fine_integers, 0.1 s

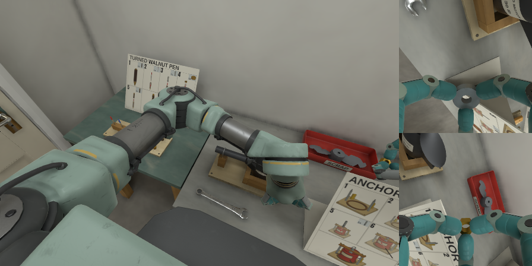R 481 -261 344, 57 24 -78, 64 -73 24, 11, tips 0 -14 132, 13 7 133, -11 7 131. L 391 -104 183, 20 -29 -94, 96 23 14, 24, tips 0 21 131, 17 -10 131, -17 -9 131. Base. Head 25 48. Camera 97 31 697, 60 28 -75, 42 -91 0
48055,-26061,34362,27299,11587,10366,1142,0,-1352,13185,1264,686,13255,-1122,699,13150,39069,-10378,18298,17513,21734,-1439,2413,0,2144,13140,1688,-1002,13121,-1676,-922,13136,0,0,0,4371,8381

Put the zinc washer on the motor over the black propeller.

48078,-26063,34348,27304,11580,10353,2,0,-969,12930,767,329,12942,-700,347,12850,44382,-8150,23045,17851,22132,-1200,947,0,1575,12831,861,-523,12624,-824,-473,12624,1,5,1,4354,8377
